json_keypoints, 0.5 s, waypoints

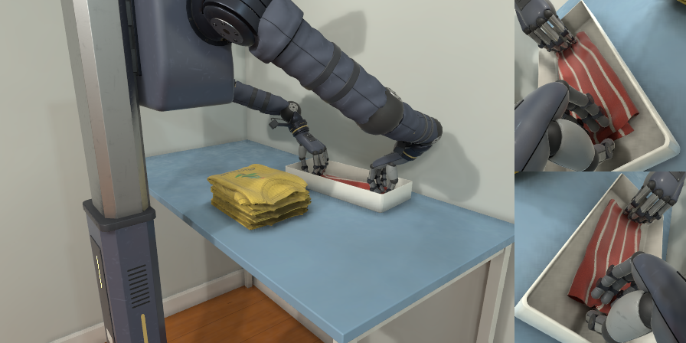R 587 -145 26, 1 1 -100, -12 99 0, 16, tips 15 33 123, 21 63 125, 4 65 125, -13 62 122, -27 64 109. L 554 121 26, 0 -1 -100, -11 99 -1, 17, tips 16 -33 123, 21 -64 125, 4 -66 125, -13 -62 122, -28 -65 109. Base. Camera -325 -818 442, 55 78 -30, 81 -58 -2
{"right": {"points": [586.1, -145.6, 146.3, 589.2, -162.8, 26.3, 584.8, -127.2, 26.4], "thumb": [15.4, 33.0, 123.3], "index": [20.8, 63.1, 124.6], "middle": [4.1, 64.6, 124.9], "ring": [-12.6, 62.2, 121.9], "little": [-27.2, 63.9, 109.5]}, "left": {"points": [553.5, 121.8, 145.6, 551.6, 139.2, 25.5, 555.8, 102.9, 25.8], "thumb": [15.6, -33.0, 123.1], "index": [21.0, -63.6, 124.8], "middle": [3.8, -65.6, 124.9], "ring": [-12.7, -62.3, 121.8], "little": [-27.8, -64.5, 109.1]}, "base": [0.0, 0.0, 0.000]}

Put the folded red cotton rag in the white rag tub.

{"right": {"points": [585.8, -146.9, 161.1, 588.8, -164.2, 41.1, 584.4, -128.3, 41.2], "thumb": [15.2, 31.2, 124.0], "index": [20.8, 63.0, 125.7], "middle": [4.1, 62.7, 125.4], "ring": [-12.6, 63.2, 121.9], "little": [-27.1, 65.5, 109.5]}, "left": {"points": [553.0, 122.6, 160.3, 551.2, 140.1, 40.2, 555.4, 103.8, 40.4], "thumb": [15.1, -31.2, 123.8], "index": [21.0, -62.8, 126.1], "middle": [3.8, -63.4, 125.3], "ring": [-12.7, -63.4, 121.8], "little": [-27.9, -65.6, 109.2]}}
